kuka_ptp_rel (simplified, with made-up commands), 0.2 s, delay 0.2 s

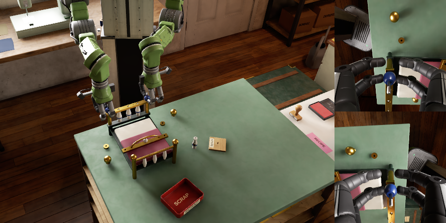R joints -17 -18 61 64 129 135 -58, 457 -79 131, 0 0 -100, -91 -42 0, 22, tips 18 -22 130, 18 15 129, -18 19 130, -18 -19 130. L joints -17 -43 72 76 49 -134 -88, 370 109 131, 0 0 -100, 90 43 0, 22, tips 18 22 130, 18 -16 129, -18 -19 130, -18 18 130. Torso joints 842. Base. Camera 1485 98 1117, -72 5 -69, 4 100 3

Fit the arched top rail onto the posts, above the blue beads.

R: PTP_REL {A1 -0.08, A2 -0.64, A3 2.94, A4 -0.67, A5 -2.15, A6 3.00, A7 -2.06}
R: GRIP(40.6)
L: PTP_REL {A1 0.03, A2 -1.46, A3 3.25, A4 -0.20, A5 1.99, A6 -2.86, A7 1.96}
L: GRIP(39.8)
L: SET_ring({ring_x 0.0, ring_y 0.4, ring_z 1.0})
